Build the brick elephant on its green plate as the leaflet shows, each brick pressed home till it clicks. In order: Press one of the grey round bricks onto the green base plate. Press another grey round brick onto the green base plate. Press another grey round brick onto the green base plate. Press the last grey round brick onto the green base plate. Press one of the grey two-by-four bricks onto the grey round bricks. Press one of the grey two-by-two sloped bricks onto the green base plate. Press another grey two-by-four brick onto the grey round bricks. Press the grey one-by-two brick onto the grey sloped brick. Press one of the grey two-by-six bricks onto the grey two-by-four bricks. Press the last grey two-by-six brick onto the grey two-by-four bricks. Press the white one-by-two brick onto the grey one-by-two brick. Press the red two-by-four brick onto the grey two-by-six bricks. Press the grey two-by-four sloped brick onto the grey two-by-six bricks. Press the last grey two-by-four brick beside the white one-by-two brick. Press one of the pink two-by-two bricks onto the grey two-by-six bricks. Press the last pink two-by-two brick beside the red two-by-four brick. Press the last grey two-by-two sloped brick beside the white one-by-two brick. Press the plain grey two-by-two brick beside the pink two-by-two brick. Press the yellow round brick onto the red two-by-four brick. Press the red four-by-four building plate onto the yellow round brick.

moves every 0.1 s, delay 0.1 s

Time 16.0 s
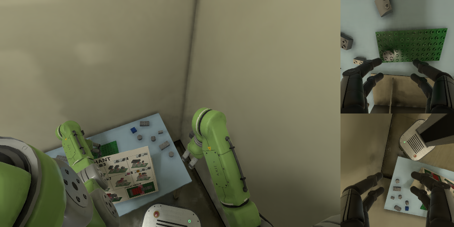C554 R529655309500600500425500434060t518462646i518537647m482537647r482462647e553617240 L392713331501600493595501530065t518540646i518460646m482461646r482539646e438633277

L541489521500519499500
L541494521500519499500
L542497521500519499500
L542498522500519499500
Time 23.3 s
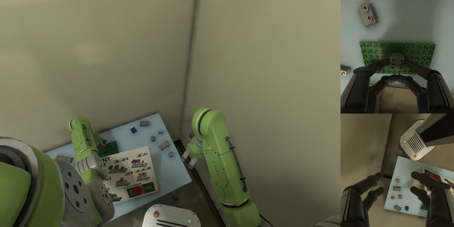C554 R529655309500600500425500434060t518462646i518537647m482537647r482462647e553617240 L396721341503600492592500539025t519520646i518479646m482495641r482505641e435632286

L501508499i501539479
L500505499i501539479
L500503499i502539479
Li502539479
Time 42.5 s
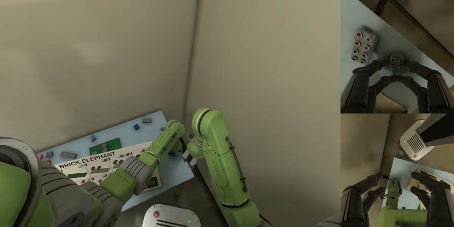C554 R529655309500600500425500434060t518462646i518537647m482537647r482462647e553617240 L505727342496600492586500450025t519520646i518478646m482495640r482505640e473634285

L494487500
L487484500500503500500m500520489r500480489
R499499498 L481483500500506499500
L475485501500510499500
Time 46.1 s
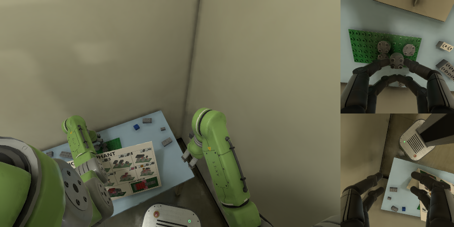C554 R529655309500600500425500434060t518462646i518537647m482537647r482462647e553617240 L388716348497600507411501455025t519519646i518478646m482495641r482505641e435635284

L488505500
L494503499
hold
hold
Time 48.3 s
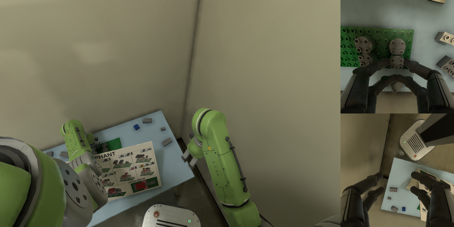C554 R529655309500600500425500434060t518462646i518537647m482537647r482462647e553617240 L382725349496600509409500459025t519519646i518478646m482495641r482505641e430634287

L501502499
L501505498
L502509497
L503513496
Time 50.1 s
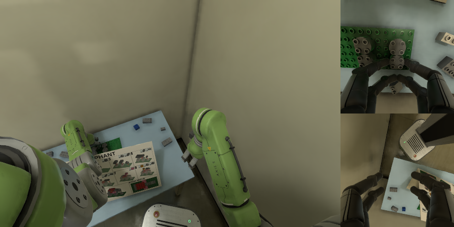C554 R529655309500600500425500434060t518462646i518537647m482537647r482462647e553617240 L382725349496600509409500459029t519521646i518476646m482493642r482507642e430633288

L501494499t500502500i500498500m500498500r500502500
L502489499t500510500i500492500m500485503r500516503
L504484500500501501500t500515500i500486500m500476504r500524504
L512481500500503501500t500517501i500484501m500473504r500527504
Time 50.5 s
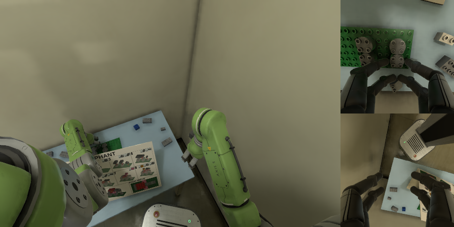C554 R529655309500600500425500434060t518462646i518537647m482537647r482462647e554617240 L382723348496600509409500459036t519525646i518473646m482488643r482511643e431634286

L521480501499505500500t500509501i500490501m500481502r500519502
L533483502499510500500i500497500
L543488503498515500500m500495500r500505500
L549494503498517500500
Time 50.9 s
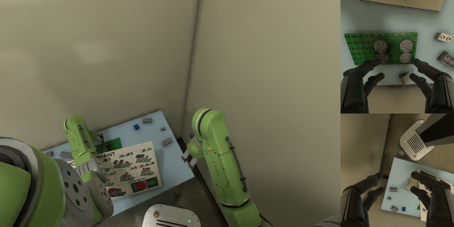C554 R529655309500600500425500434060t518462646i518537647m482537647r482462647e554617240 L391715349496600508406499467065t519540647i518459647m482462647r482538647e437636282

L551496504498518501500
L552498504498519500500
L552498504498519500500
L552499503499518500500
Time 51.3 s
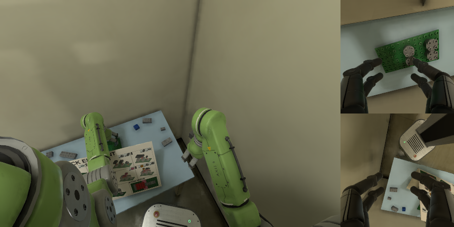C554 R529655309500600500425500434060t518462646i518537647m482537647r482462647e553617240 L413713352496600506400497494064t519540647i518460647m482460646r482540647e446638278

L552499504499518500500
L552500504498518499500
L551500504498518499500
L551500504499519499500
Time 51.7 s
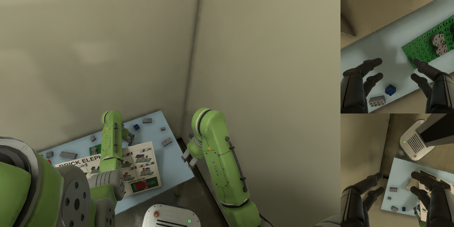C554 R529655309500600500425500434060t518462646i518537647m482537647r482462647e553617240 L435713354497600505402496521064t519540647i518460647m482460646r482540647e452638276

L552500504499519499500
L552500504499518499500
L551500504499518499500
L550500503498518499500
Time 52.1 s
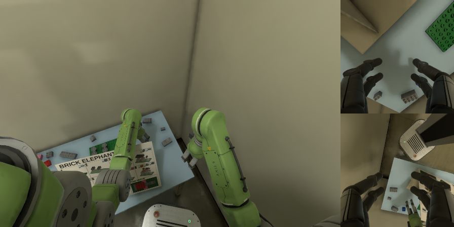C554 R529655309500600500425500434060t518462646i518537647m482537647r482462647e553617240 L458713356498600503412496548064t519540647i518460647m482460646r482540647e457638278

L551501503498518499500
L551501504499518499500
L549502504499517499500
L543504503499515499500
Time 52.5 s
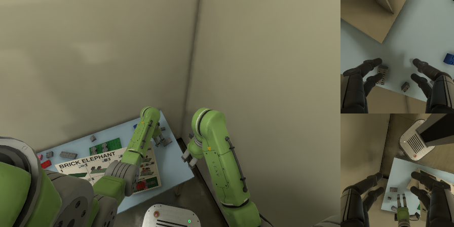C554 R529655309500600500425500434060t518462646i518537647m482537647r482462647e553617240 L480714358499600501429498570064t519540647i518460647m482460646r482540646e463636283

L534506502500512499500
L522508501500507499500
L512509500
L505506500
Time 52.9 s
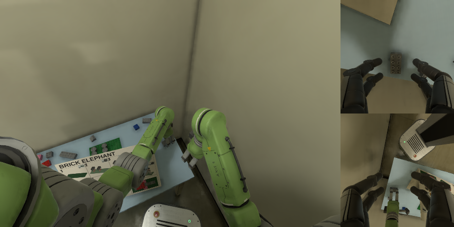C554 R529655309500600500425500434060t518462646i518537647m482537647r482462647e553617240 L495717359499600500442499582064t519540647i518460647m482460646r482540646e469634289

hold
hold
L499499499
hold
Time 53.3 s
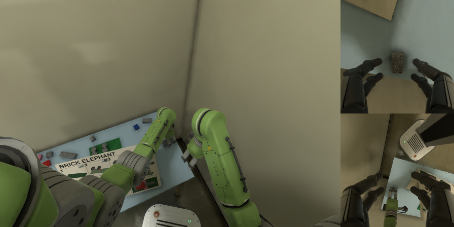C554 R529655309500600500425500434060t518462646i518537647m482537647r482462647e553617240 L497719360499600500442499582064t519540647i518460647m482460646r482540646e470634290

hold
hold
L499499500
hold
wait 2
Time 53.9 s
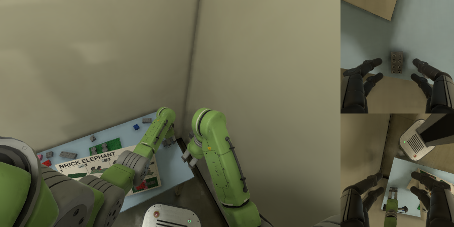C554 R529655309500600500425500434060t518462646i518537647m482537647r482462647e553617240 L496719360500600500442499582064t519540647i518460647m482460646r482540647e470634290

L500506499t499495500i500505500m500505500r500495500
L500512499
L499516499500501500500t500495500i500505500m500505500r500495500
L500516499t500494500i500505500m500505500r500495500
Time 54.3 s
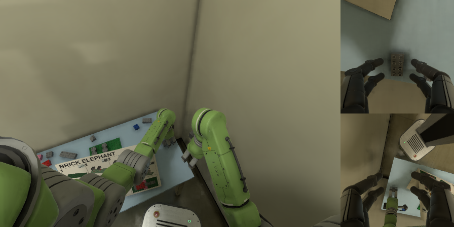C554 R529655309500600500425500434060t518462646i518537647m482537647r482462647e553617240 L496722360500600500442500582056t518536647i518464647m482464647r482536647e471634291

L500513499i500505500m500505500r500495500
L500507499t500494500i500505500m500505500r500495500
Lt500494500i500505500m500505500r500495500
L499500499t500494500i500505500m500505500r500495500
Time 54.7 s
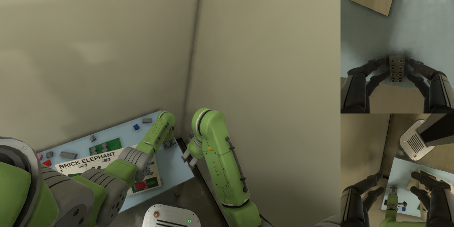C554 R529655309500600500425500434060t518462646i518537647m482537647r482462647e553617240 L496727360500600500443500582044t518529647i518469647m482469647r482530647e471634293

Lt500494500i500505500m500505500r500495500
Lt500494500i500505500m500505500r500495500
L500499499t500494500i500505500m500505500r500495500
Lt500494500i500505500m500505500r500495500
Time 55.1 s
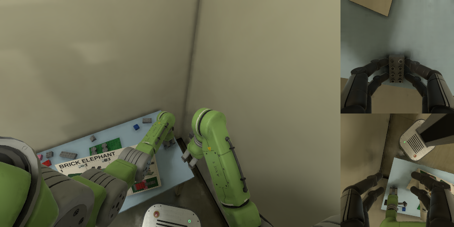C554 R529655309500600500425500434060t518462646i518537647m482537647r482462647e553617240 L496727360500600500443500582031t518521647i518475647m482475647r482524647e471634293

Lt500499499i500501500m500505500r500495500
L499494499m500500499r500498500
L496487499t500488495i500515495m500514495r500487495
L488482498500497500500t500477491i500529488m500528488r500473488
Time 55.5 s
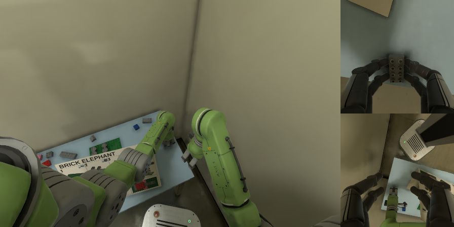C554 R529655309500600500425500434060t518462646i518537647m482537647r482462647e553617240 L496726360500600500443500582029t518521647i518475647m482477647r482522647e471634293

L479480496500494500500t500471486i500540480m500539480r500463480
L472482495500490500500r500464481
L466485495499486500500i500539480r500465482
L462489495499483500500
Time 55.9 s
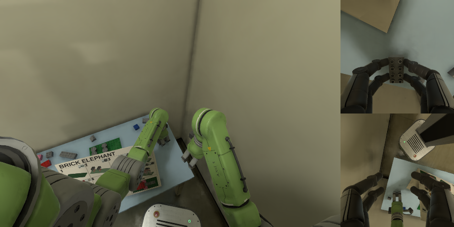C554 R529655309500600500425500434060t518462646i518537647m482537647r482462647e553617240 L486718358500600501434500575025t518518646i518477646m482478646r482519646e466636287

L460492495500482500500
L458494494500482500500
L458496494500482501500
L459497494500482501500
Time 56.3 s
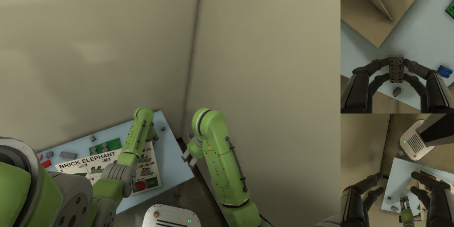C554 R529655309500600500425500434060t518462646i518537647m482537647r482462647e553617240 L468715356501600500416500554025t518518646i518477646m482478646r482519646e460637281

L459498494499482501500
L459499495499482501500
L459500495500483501500
L459499494500483501500
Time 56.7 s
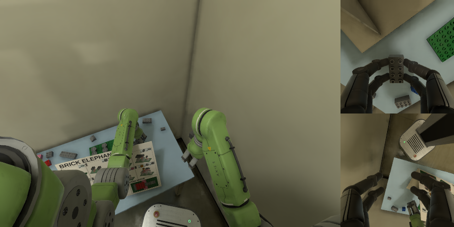C554 R529655309500600500425500434060t518462646i518537647m482537647r482462647e553617240 L450714354500600499404500530025t518518646i518477646m482478646r482519646e455637279

L459499494500482501500
L459499494500482501500
L459499494500482500500
L459499494500482501500
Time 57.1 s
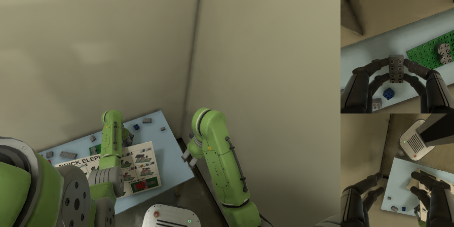C554 R529655309500600500425500434060t518462646i518537647m482537647r482462647e553617240 L432714351500600499400500503025t518518646i518477646m482478646r482519646e451637278

L459499494500482501500
L460499495500482501500
L461499495500483501500
L464498495500485501500
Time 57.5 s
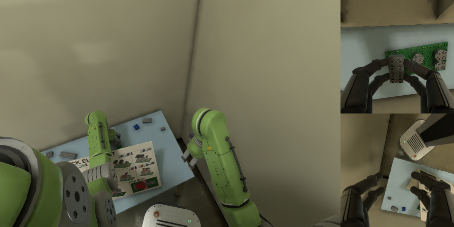C554 R529655309500600500425500434060t518462646i518537647m482537647r482462647e553617240 L414714349500600499403500475025t518518646i518477646m482478646r482519646e446636280

L470498495500488501500
L477499496500493501500
L484500497
L492499498
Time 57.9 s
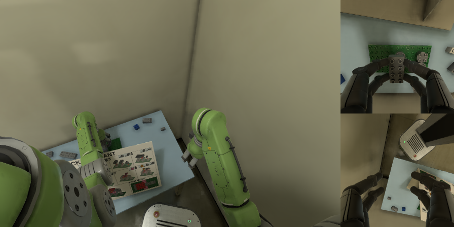C554 R529655309500600500425500434060t518462646i518537647m482537647r482462647e554617240 L402714347500600499408500461025t518518646i518477646m482478646r482519646e440634283

L498499499
hold
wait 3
L501499499
L502499499
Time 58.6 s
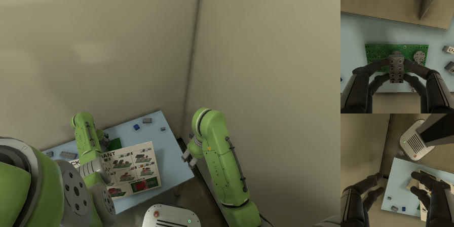C554 R529655309500600500425500434060t518462646i518537647m482537647r482462647e553617240 L400714347500600499408499462025t518518646i518477646m482478646r482519646e439634283

hold
hold
hold
L500500498500501500500
L500503497500502499500
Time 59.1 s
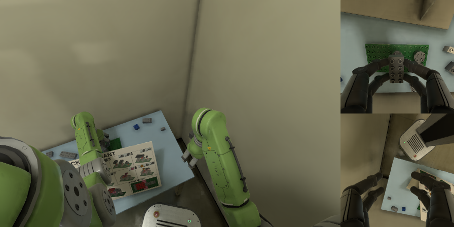C554 R529655309500600500425500434060t518462646i518537647m482537647r482462647e553617240 L400714347500600499408499462025t518518646i518477646m482478646r482519646e439634283

L500507497
L500510498
L501510499
L501508499
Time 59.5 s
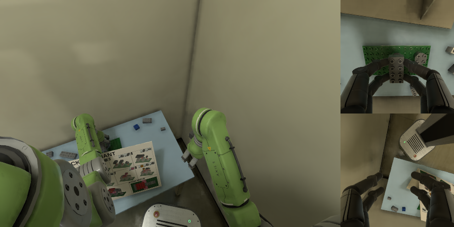C554 R529655309500600500425500434060t518462646i518537647m482537647r482462647e553617240 L400718347501600499407500463025t518518646i518477646m482478646r482519646e439634284

L500505499
L500502499t500473487i500539479
hold
hold
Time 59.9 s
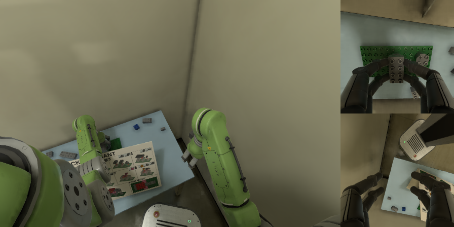C554 R529655309500600500425500434060t518462646i518537647m482537647r482462647e553617240 L400720347501600499407500463025t518518646i518477646m482478646r482519646e438634284

L501500499
hold
L501499499
hold
L501498499501501500500
L501499500
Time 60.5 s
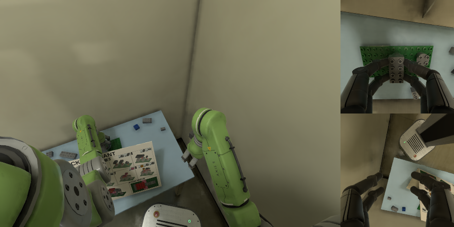C554 R529655309500600500425500434060t518462646i518537647m482537647r482462647e553617240 L400720347501600499407500463025t518518646i518477646m482478646r482519646e438635284

L500500500500500500500
L501500499
hold
L501502498
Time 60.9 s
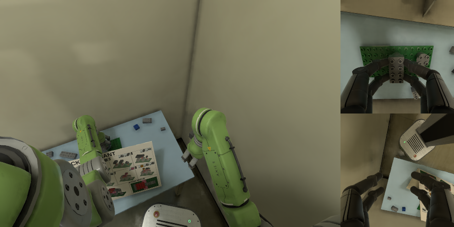C554 R529655309500600500425500434060t518462646i518537647m482537647r482462647e553617240 L400720347501600500407500464025t518518646i518477646m482478646r482519646e438635284

L501505498
L502508497
L502512496
L503516495
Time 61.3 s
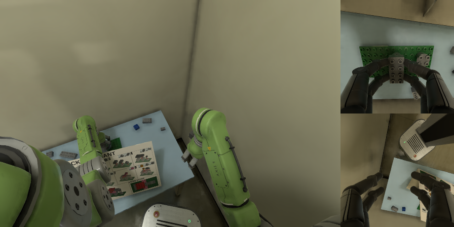C554 R529655309500600500425500434060t518462646i518537647m482537647r482462647e553617241 L400721348500600500407500464025t518518646i518477646m482479646r482520646e438635285

L503517494
L503517494i500538481m500537481r500465481
L503516494
L503511495
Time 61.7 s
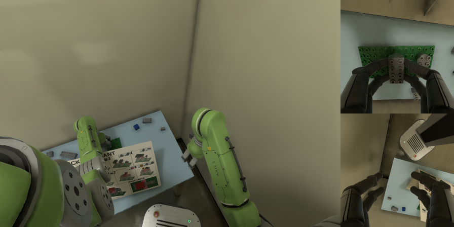C554 R529655310500600500425500434060t518462646i518537647m482537647r482462647e552617242 L399722348500600501407500464025t518518646i518477646m482479645r482519645e437635286

L502506497
L501502498
L501499498
hold
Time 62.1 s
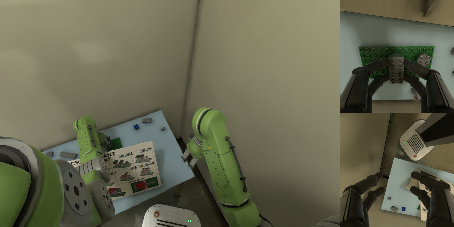C554 R529655309500600500425500434060t518462646i518537647m482537647r482462647e553617240 L400721347501600500407500464025t518518646i518477646m482478646r482519645e438635284

hold
L501499499t500479491i500530488m500529488r500472488
Lt500493497i500511497m500511497r500490497
L500499499t500501500i500499500m500500501r500501500
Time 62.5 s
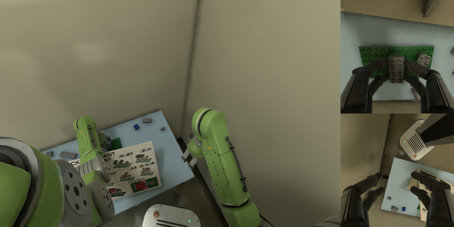C554 R529655309500600500425500434060t518462646i518537647m482537647r482462647e553617240 L400721347501600499407500464026t518518646i518477646m482478646r482520646e438635284

L500498499t500501500m500499500
L500497499t500501500i500499500m500499500r500501500
L501495499t500502499i500499499m500499499r500501499
L502490499t500507500i500495500m500495500r500505500
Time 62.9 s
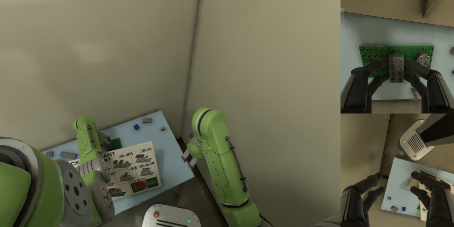C554 R529655309500600500425500434060t518462646i518537647m482537647r482462647e553617240 L400721347501600499407500464031t518521647i518474647m482476647r482522646e438635284

L505485500t500510500i500492500m500491500r500509500
L512483501i500494500m500494500
L522485501500501500500t500504500i500498500
L534489503500502500500i500501500
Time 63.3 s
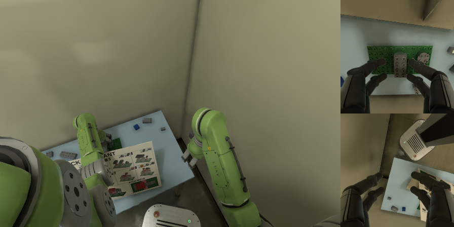C554 R529655309500600500425500434060t518462646i518537647m482537647r482462647e554617240 L404715347500600500407500464047t518531646i518468646m482469646r482530646e440634282

L544494504
L550497504499502500500e517505493
L552498504499503499500e516504494
L552499505500503499500e514502496
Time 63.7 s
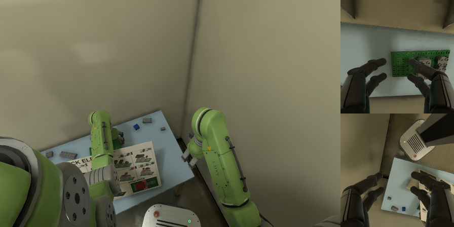C554 R529654309500600500425500434060t518462646i518537647m482537647r482462647e553617240 L423712349500600499406499467046t518531646i518469646m482469646r482531646e447635278

L551499506500502499500e513500498
L552500505500502499500
L552499505500502499500
L552499505500502499500
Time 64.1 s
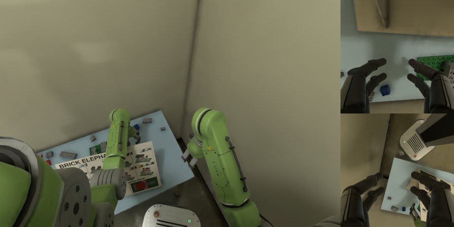C554 R529655309500600500425500434060t518462646i518537647m482537647r482462647e553617240 L446712352500600499405499470046t518531646i518469646m482469646r482531646e453636277

L550499505500503499500
L544499504
L536499503500502499500
L526500502
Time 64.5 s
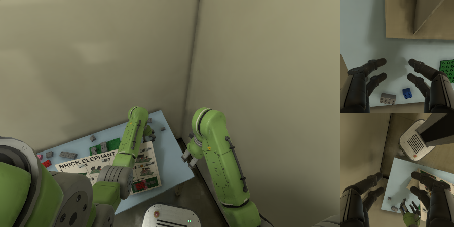C554 R529655309500600500425500434060t518462646i518537647m482537647r482462647e553617240 L466712355500600499404499473046t518531646i518469646m482469646r482531646e458635279

L517500502
L508500500
hold
L500499499
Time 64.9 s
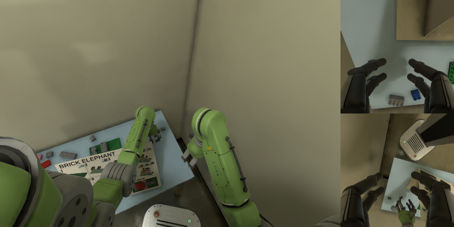C554 R529655309500600500425500434060t518462646i518537647m482537647r482462647e553617240 L473712355500600498403500474046t518531646i518469646m482469646r482531646e461635281

hold
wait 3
L499500499
hold
hold
